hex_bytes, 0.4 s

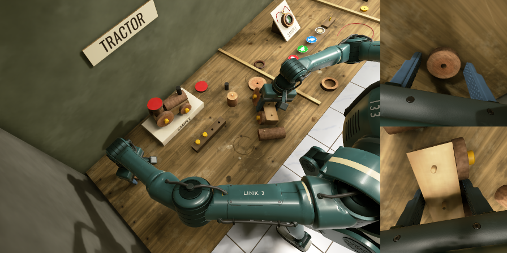R 175 804 508, -26 97 -1, -96 -26 -6, 60. L -324 813 282, -8 100 2, -30 -1 -96, 68. Base. Camera 827, -14 86 49, 99 16 0

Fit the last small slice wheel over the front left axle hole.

800800800800800800D12800800800800800800BC7800800800
